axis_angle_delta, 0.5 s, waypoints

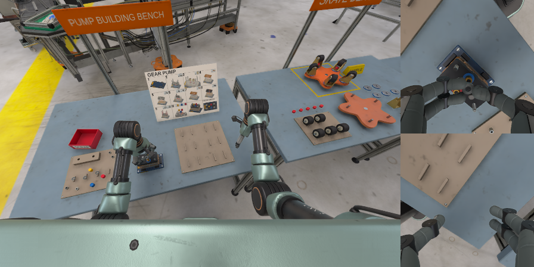R 523 -213 121, 0 0 -100, 81 -59 0, 69, tips 0 -44 146, 12 43 147, -12 43 146. L 435 262 99, 0 0 -100, -82 57 0, 7, tips 0 15 130, 12 -9 130, -12 -9 131. Base. Head 0 56. Camera 125 0 777, 55 0 -83, 0 -100 0

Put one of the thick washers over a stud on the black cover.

right position: 0.0 0.0 0.0; thumb: 0.0 0.0 0.0; index: 0.0 0.0 0.0; middle: 0.0 0.0 0.0
left position: 0.3 -2.9 -1.3; rotation: 0.02 0.02 -1.00 4.4; gripper: 0.4; thumb: 0.0 -0.2 -0.1; index: 0.0 0.1 -0.1; middle: 0.0 0.2 -0.2
base: 0.0 0.0 0.0
head: 0.2 0.0
